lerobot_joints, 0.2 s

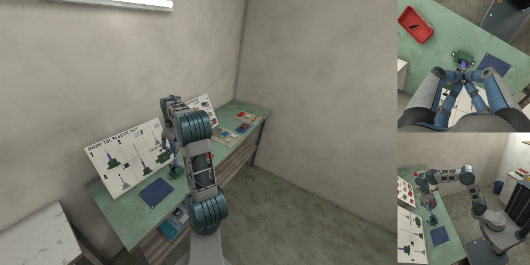R joints 48 -24 16 90 -1 74 -96, 531 -279 192, 0 1 -100, 29 96 1, 15, tips 0 -17 156, 17 0 157, 0 16 157, -16 0 157. Torso joints 592. Base. Camera 0 98 733, 56 -61 -56, -74 -68 0
{"j1.pos": 47.6, "j2.pos": -23.6, "j3.pos": 15.9, "j4.pos": 89.6, "j5.pos": -1.4, "j6.pos": 74.4, "j7.pos": -95.9, "grip.pos": 9, "thumb_x.pos": 0.0, "thumb_y.pos": -17.3, "thumb_z.pos": 156.4, "index_x.pos": 17.1, "index_y.pos": 0.0, "index_z.pos": 156.8, "middle_x.pos": 0.0, "middle_y.pos": 16.3, "middle_z.pos": 156.6, "ring_x.pos": -16.2, "ring_y.pos": 0.0, "ring_z.pos": 156.9, "t1.pos": 592.1, "forward.pos": 0.0, "left.pos": 0.0, "turn_left.pos": 0.0}

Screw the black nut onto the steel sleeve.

{"j1.pos": 49.0, "j2.pos": -25.4, "j3.pos": 16.3, "j4.pos": 89.0, "j5.pos": -1.5, "j6.pos": 74.6, "j7.pos": -107.9, "grip.pos": 0, "thumb_x.pos": 0.0, "thumb_y.pos": -5.4, "thumb_z.pos": 150.5, "index_x.pos": -5.9, "index_y.pos": 0.0, "index_z.pos": 143.8, "middle_x.pos": 2.0, "middle_y.pos": -4.7, "middle_z.pos": 144.6, "ring_x.pos": 4.8, "ring_y.pos": -1.0, "ring_z.pos": 144.9, "t1.pos": 592.1, "forward.pos": 0.0, "left.pos": 0.0, "turn_left.pos": 0.0}
